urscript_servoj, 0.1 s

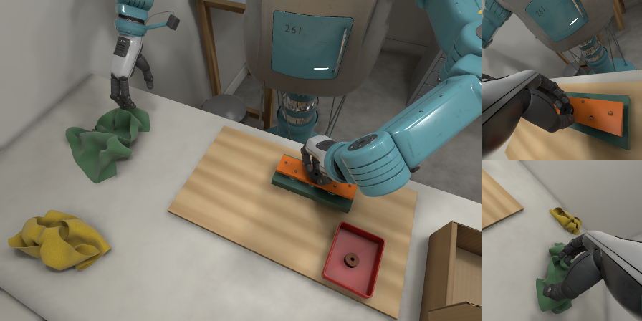R joints 98 91 -83 137 62 -75 60, 420 -373 129, -1 -2 -100, 98 -20 -1, 60, tips 15 9 125, 21 84 125, 4 84 126. L joints 99 14 -96 54 130 -94 -105, 516 79 81, 0 -1 -100, 81 59 -1, 20, tips 15 -29 124, 24 -63 126, 6 -64 125. Torso joints 265. Base. Camera 852 28 592, -53 -19 -83, -27 96 -5
servoj([1.7024, 1.5858, -1.4518, 2.3827, 1.0781, -1.3095, 1.0539]) # right
rq_move(95) # right
set_thumb([0.015, 0.009, 0.125]) # right
set_index([0.021, 0.084, 0.125]) # right
set_middle([0.004, 0.084, 0.126]) # right
servoj([1.7231, 0.2436, -1.6689, 0.9360, 2.2609, -1.6440, -1.8239]) # left
rq_move(203) # left
set_thumb([0.015, -0.029, 0.124]) # left
set_index([0.024, -0.063, 0.126]) # left
set_middle([0.006, -0.064, 0.125]) # left
set_torso([0.265])
set_base([0.000, 0.000, 0.0000])

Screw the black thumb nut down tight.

servoj([1.7032, 1.5857, -1.4511, 2.3846, 1.0790, -1.3106, 1.0553]) # right
rq_move(93) # right
set_thumb([0.015, 0.008, 0.125]) # right
set_index([0.021, 0.085, 0.125]) # right
set_middle([0.004, 0.085, 0.126]) # right
servoj([1.7207, 0.1033, -1.6760, 0.7534, 2.1833, -1.8465, -2.1200]) # left
rq_move(242) # left
set_thumb([0.017, -0.043, 0.120]) # left
set_index([0.022, -0.054, 0.123]) # left
set_middle([0.006, -0.058, 0.122]) # left
set_base([0.000, 0.000, -0.0002])
